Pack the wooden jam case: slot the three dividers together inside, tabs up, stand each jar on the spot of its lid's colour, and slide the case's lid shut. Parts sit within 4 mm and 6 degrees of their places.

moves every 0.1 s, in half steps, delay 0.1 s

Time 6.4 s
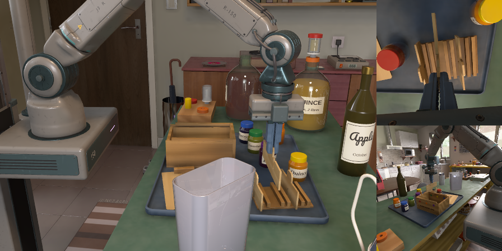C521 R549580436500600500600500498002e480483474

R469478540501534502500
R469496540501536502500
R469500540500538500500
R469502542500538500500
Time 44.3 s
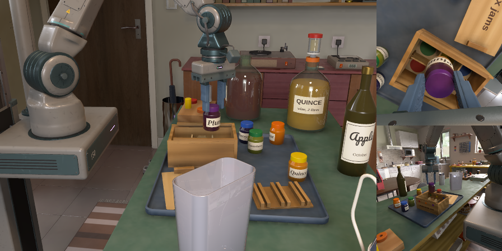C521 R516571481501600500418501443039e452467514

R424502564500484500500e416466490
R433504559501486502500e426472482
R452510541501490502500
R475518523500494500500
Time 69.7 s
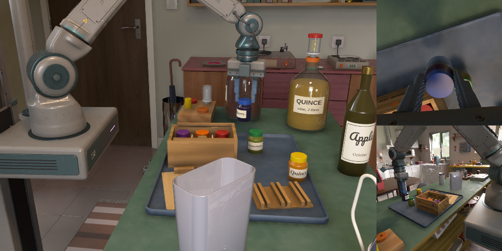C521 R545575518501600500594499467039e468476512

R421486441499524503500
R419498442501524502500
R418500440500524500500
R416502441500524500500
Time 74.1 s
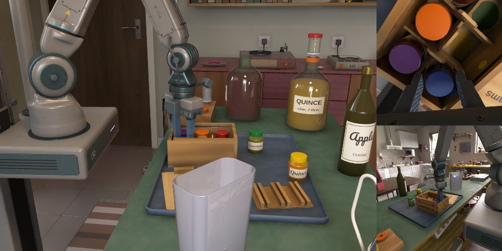C521 R499593484500600500567500426045e452463498

R503456501500502500511
R519458505500508500500
R537468511501518497500
R557488518502528495500
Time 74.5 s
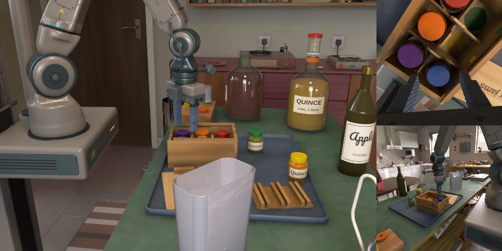C521 R502584486501600500562499421056e446460498

R569500522502534493500
R573506523501536491500
R573506523503536490500e528522532
R573506523503536490500
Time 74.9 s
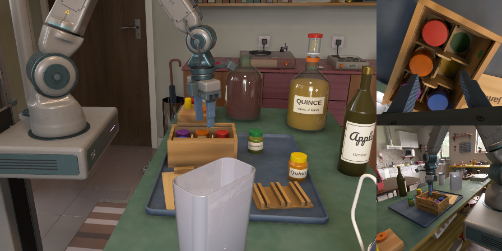C521 R516584490506600500542497409056e452463502

R574506524503536490500
R574506524503536490500
R573506521503536490500
R573506521503536490500
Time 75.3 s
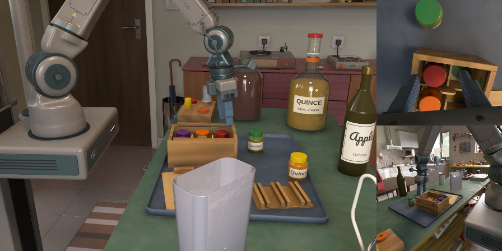C521 R532585495513599500516498401056e459469509

R573506523503536490500
R571508521503534492500
R563512518502530493500
R541524512500520496500
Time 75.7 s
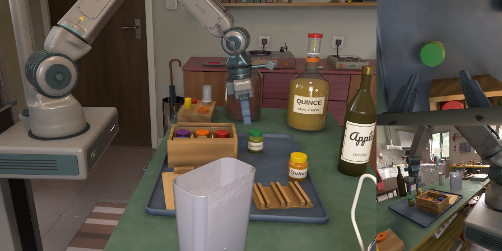C521 R547586499518598498490499401056e466477516

R520532507500510496500
R507522502
hold
hold
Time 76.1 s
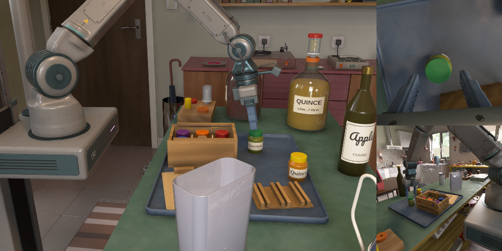C521 R551590501520598496483500402056e471482519

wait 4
R499502498
hold
hold
hold
R501514502
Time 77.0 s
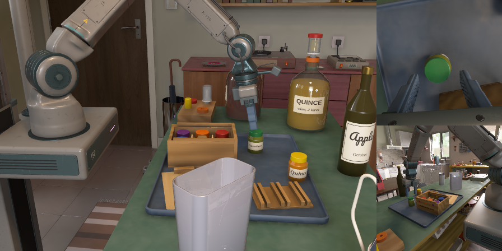C521 R551590501520598496483500401056e471482519

R502524506e506510510
R501530504
R499528503
R499522498
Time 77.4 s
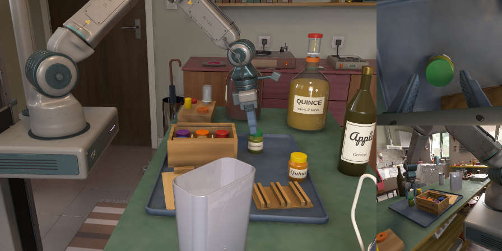C521 R551595502520598496483500401056e472484520

R500516500
hold
R500504500
R500502500500500500460
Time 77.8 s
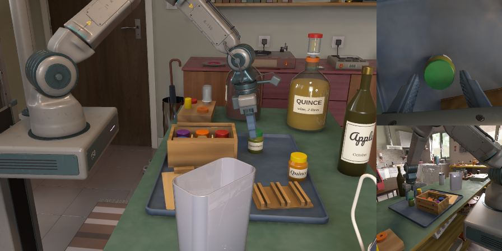C521 R551597502520598496483500401056e474485520

R500502500501500502460
R500502500500500500460
R499502498500500500490
R500500500500500500490
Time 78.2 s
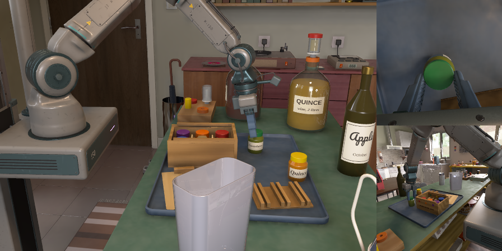C521 R551597501520598497483500401039e474485520

R500492500500500500490
R500482500
R500468500
R500456500
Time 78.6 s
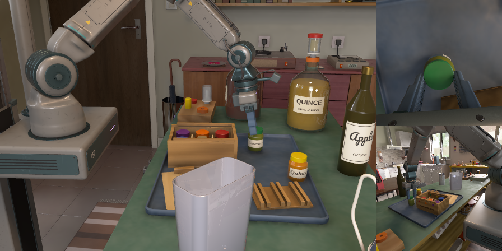C521 R551594501520598497483500401039e473484520

R497434497500502500500
R491418495500506500500
R479416485500514500500
R467430476500524500500e447462502
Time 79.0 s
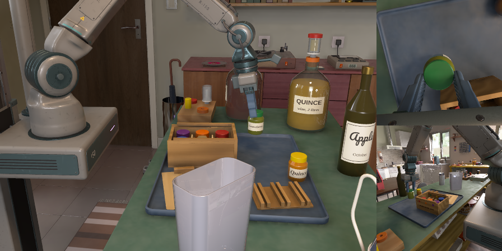C521 R550579501520598496480500402039e466478519

R458456469500532500500
R453482467500534500500
R452496465498534501500
R452500465498536501500
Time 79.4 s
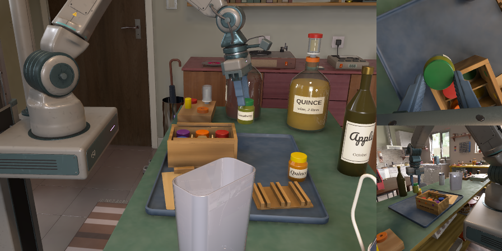C521 R539571493518598491455500411039e455471520

R452502465500536500500
R453502467500534500500
R455502468500532500500
R459504473500530500500
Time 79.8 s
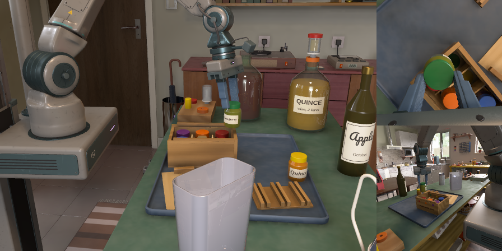C521 R530571487516598487436500424039e451469520

R470512479500522500500
R484518487500512500500
R493516494
hold
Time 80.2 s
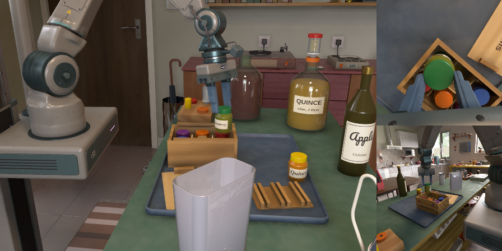C521 R525573483514598485426501433039e449468521

hold
hold
R502508499
R503516501501500502500
R500532500
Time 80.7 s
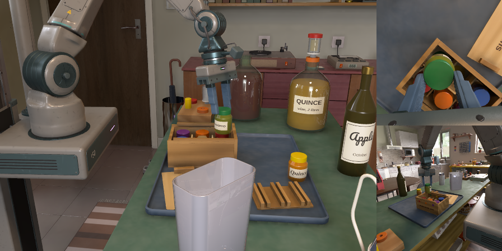C521 R525574483514598485426501433039e451469521

R500546500e520516512
R500558500e526522511
R500566500e532522505
R499564498
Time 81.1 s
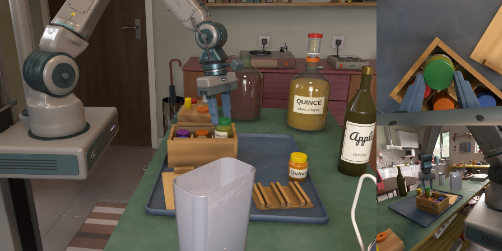C521 R525585483513598486426500433039e458474523

R500554500
R500538500
R500524500
R499516498
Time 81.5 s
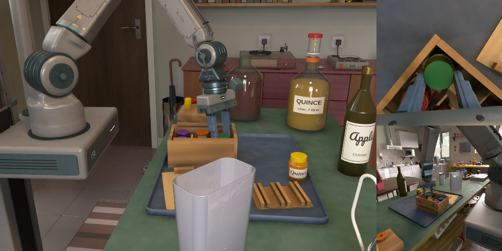C521 R525594483513598486426500433039e462477523

R498512501
hold
hold
R500504500500500500510
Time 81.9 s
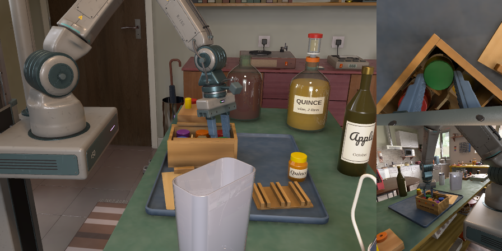C521 R525596483514598486426501433039e463478523

R500504500500500500507
hold
hold
R502496499
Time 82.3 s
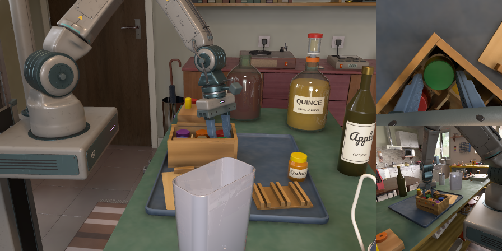C521 R525596483514598486426501433046e463478523

R502484499
R500468500
R500456500
R512454493497500499511
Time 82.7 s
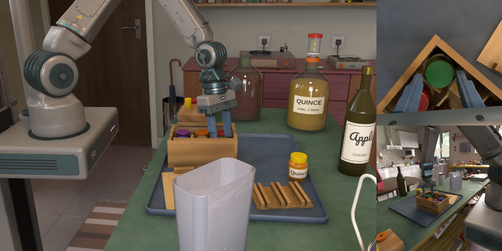C521 R525593483514598486426500433046e461476523

R533464480494498496500
R561478465490498491500
R583494454486496486500
R595504447483496483500
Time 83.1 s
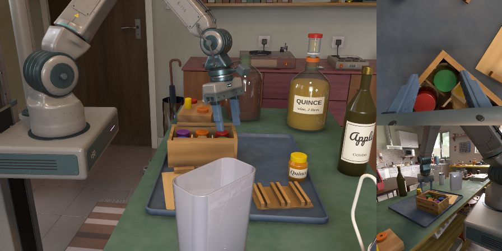C521 R532584479517597482426500432057e460476523

R599506446482496481500
R598506444482494481500
R598506444482494481500e551548497
R595506447483496483500
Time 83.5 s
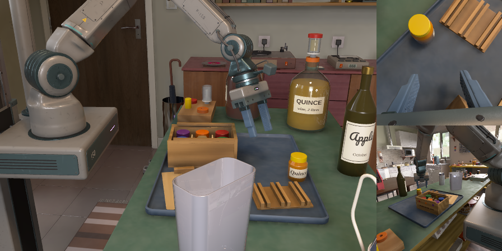C521 R553584468530591470429500430057e472484522

R590508451483496483500
R571516461488496485500
R539528478493498492500
R514526492
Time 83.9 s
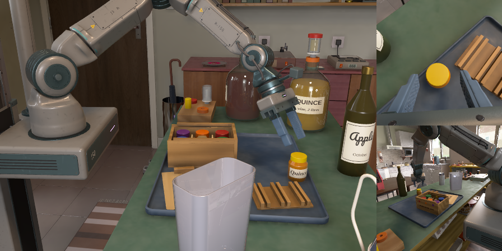C521 R571586458540583461431500428057e482495520

R504514500
hold
hold
hold
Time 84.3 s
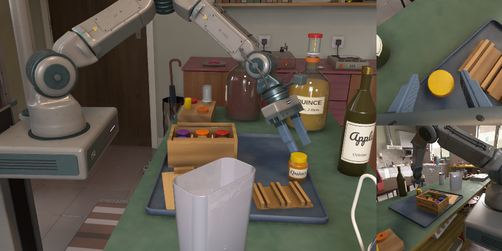C521 R573589457541582460431500428057e484498520

R499512498499498498500
R499524498
R499528498
R500528500
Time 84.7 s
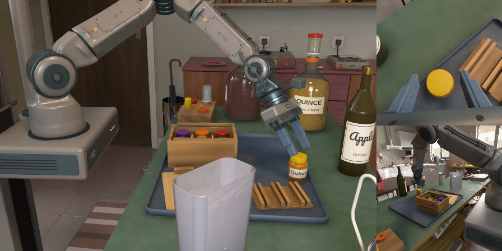C521 R573592456542582460432500427057e485499519

R500522500
R500516500
hold
hold
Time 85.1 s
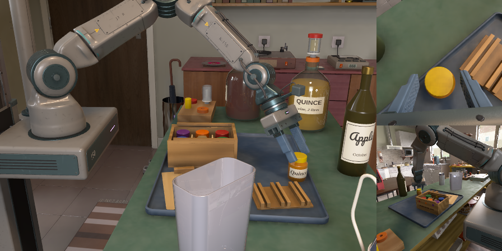C521 R573596457542582460432500427057e486501519

R500502500500500500460
R500504500500500500460
R500504500500500500460
R500502500500500500490
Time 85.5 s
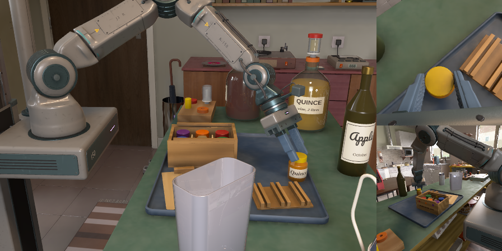C521 R573596457542581460432500427039e486501519

R500502500500500500490
R500494500500500500490
R500482500
R499464498
R497450499
R493428503500502500500
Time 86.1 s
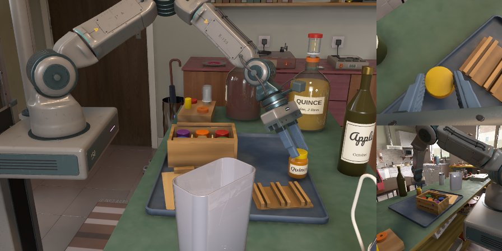C521 R573592457542582460432500427039e485499519

R483412507500508500500
R459414516500518500500
R435432526500526500500
R416462533500534500500
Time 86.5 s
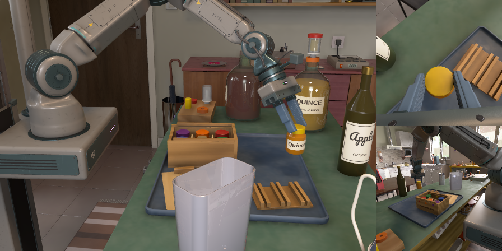C521 R568575458539582458427500432039e477492524

R409486536500538500500e442516587
R409500536498538501500
R407502537498538501500
R404504536500538500500
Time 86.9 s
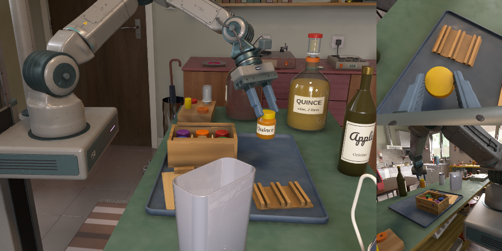C521 R550570466527582450412500453039e465493541

R405504537500540500500
R406504539499540503500
R408504539499538503500
R411504535500536500500
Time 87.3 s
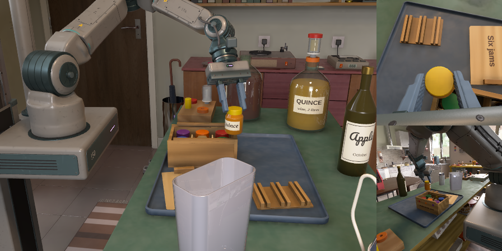C521 R530570474512582444402500479039e453499555

R418506532500534500500e451526539
R441514525500524500500
R465520514499514503500
R484516504499508503500
